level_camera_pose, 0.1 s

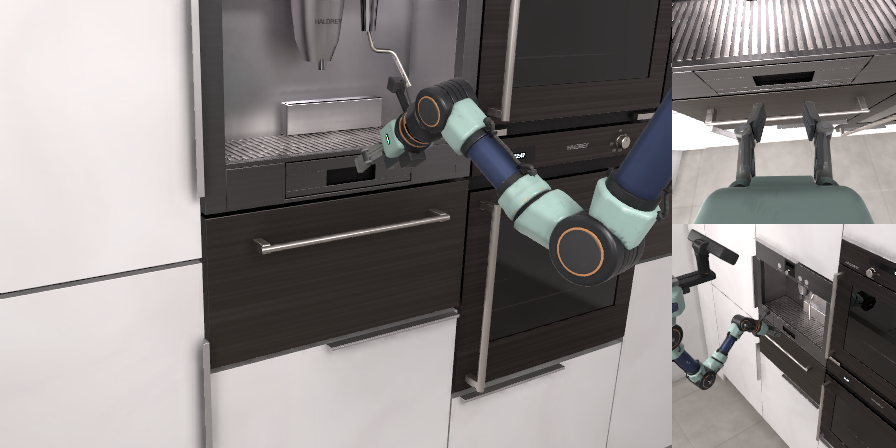R 79 315 1331, -40 56 73, 88 0 48, 48. Base. Camera 1473, 1 31 95, 100 -2 0
R520579583460556573588500548048 B500500500

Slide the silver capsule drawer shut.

R522578579460556573588500548070
